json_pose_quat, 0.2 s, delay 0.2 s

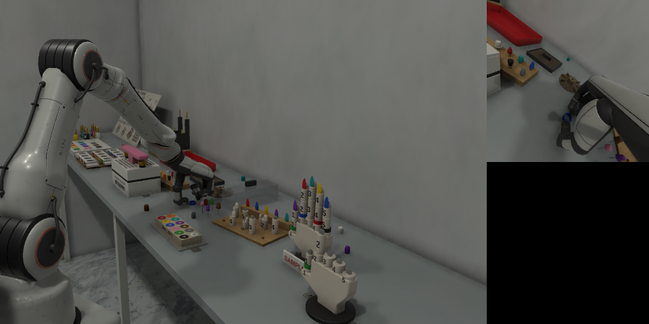R 719 134 5, 7 7 -99, 95 -29 5, 15, tips 25 40 154, 24 93 156, 9 61 105, -14 57 94, -30 55 84. Base. Camera -328 -705 508, 82 50 -26, 53 -85 2
{"arm": {"position": [0.719, 0.134, 0.005], "rotation": [0.005, -0.802, -0.595, -0.050], "gripper": 0.015, "thumb": [0.025, 0.040, 0.154], "index": [0.024, 0.093, 0.156], "middle": [0.009, 0.061, 0.105], "ring": [-0.014, 0.057, 0.094], "little": [-0.030, 0.055, 0.084]}, "base": [0.000, 0.000, 0.000]}

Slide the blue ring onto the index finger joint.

{"arm": {"position": [0.719, 0.132, 0.003], "rotation": [0.005, -0.802, -0.595, -0.049], "gripper": 0.016, "thumb": [0.025, 0.040, 0.155], "index": [0.024, 0.092, 0.156], "middle": [0.009, 0.062, 0.105]}}
